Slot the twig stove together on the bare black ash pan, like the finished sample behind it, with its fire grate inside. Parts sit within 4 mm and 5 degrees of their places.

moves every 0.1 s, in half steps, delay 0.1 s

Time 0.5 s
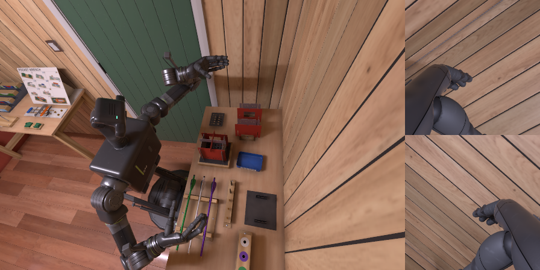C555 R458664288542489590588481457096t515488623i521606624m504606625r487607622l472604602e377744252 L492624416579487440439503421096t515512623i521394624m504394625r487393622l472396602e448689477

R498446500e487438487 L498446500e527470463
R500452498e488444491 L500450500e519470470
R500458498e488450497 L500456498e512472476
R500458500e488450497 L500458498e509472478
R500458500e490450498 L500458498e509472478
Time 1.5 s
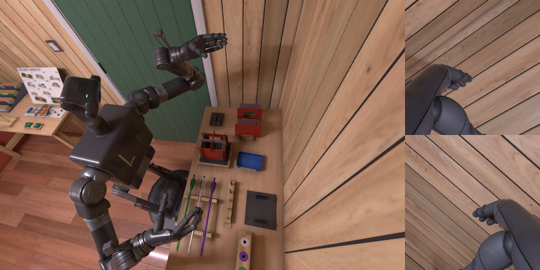C555 R458640288542489590588480457096t515488623i521606624m504606625r487607622l472604602e370716249 L492601416579488440439503421096t515512623i521394624m504394625r487393622l472396602e456675463

R502464499e488452497 L502464499e512478464
R502470499e484458500 L502472499500500502500e511486460
R500484498e484470500 L500484498e514498456
R500494500e490486498 L500494498e512504466
Le508504483
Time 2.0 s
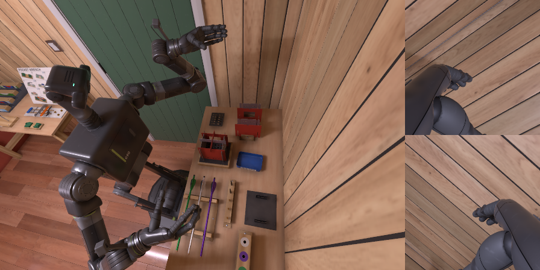C555 R458634288542489590588481457096t515488623i521606624m504606625r487607622l472604602e367705248 L493594416579488439439502421096t515512623i521394624m504394625r487393622l472396602e459671453

hold
L500496502
hold
E499509
E494533
E489563
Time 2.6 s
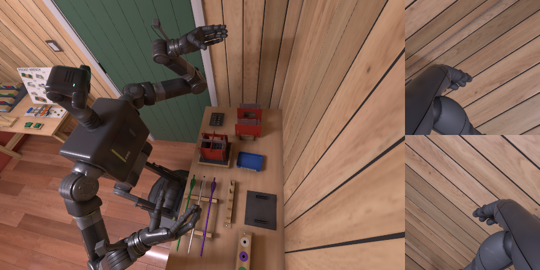C555 R459634288542489590588481457096t515488623i521606624m504606625r487607622l472604602e367705248 L493594416579488440439502420096t515512623i521394624m504394625r487393622l472396602e460671451

E485586
E485590
E489569
hold
hold
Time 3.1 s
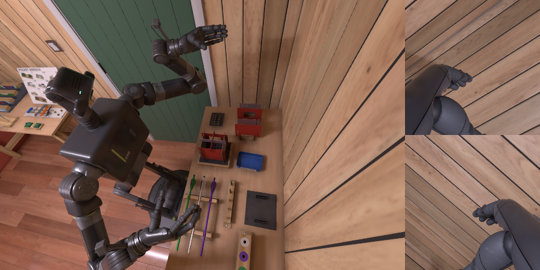C555 R459634288542489590588481457096t515488623i521606624m504606625r487607622l472604602e367705248 L493594416579488440439502420096t515512623i521394624m504394625r487393622l472396602e460671451

hold
hold
hold
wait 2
B501496499
B502486497
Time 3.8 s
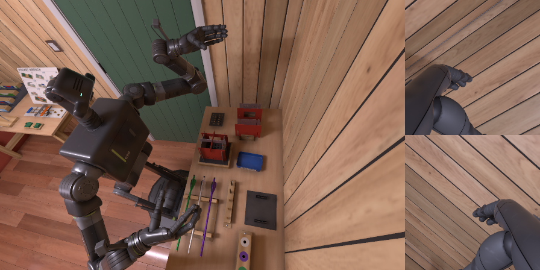C555 R458634288542489590588481457096t515488623i521606624m504606625r487607622l472604602e367705248 L493594416579488440439502420096t515512623i521394624m504394625r487393622l472396602e460671451

B504473494
B505460492
B507450490
B507443489
B507442488
